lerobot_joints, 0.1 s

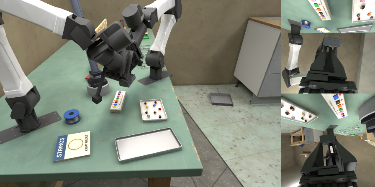R joints 53 -7 122 31 46 -49, 184 26 940, -32 74 -60, -90 -43 -5, 39. L joints 71 -41 144 20 96 -1, 170 42 958, 37 -75 -54, 91 40 7, 8. Camera 685 -298 1241, -67 53 -52, 63 78 -1
{"right_j1.pos": 53.5, "right_j2.pos": -6.6, "right_j3.pos": 121.5, "right_j4.pos": 31.3, "right_j5.pos": 46.0, "right_j6.pos": -49.3, "right_grip.pos": 52, "left_j1.pos": 70.5, "left_j2.pos": -40.7, "left_j3.pos": 143.9, "left_j4.pos": 20.0, "left_j5.pos": 95.8, "left_j6.pos": -0.9, "left_grip.pos": 11}

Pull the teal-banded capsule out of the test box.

{"right_j1.pos": 53.5, "right_j2.pos": -6.7, "right_j3.pos": 121.5, "right_j4.pos": 30.8, "right_j5.pos": 45.3, "right_j6.pos": -49.3, "right_grip.pos": 39, "left_j1.pos": 70.5, "left_j2.pos": -39.9, "left_j3.pos": 142.1, "left_j4.pos": 22.4, "left_j5.pos": 95.8, "left_j6.pos": -0.9, "left_grip.pos": 0}
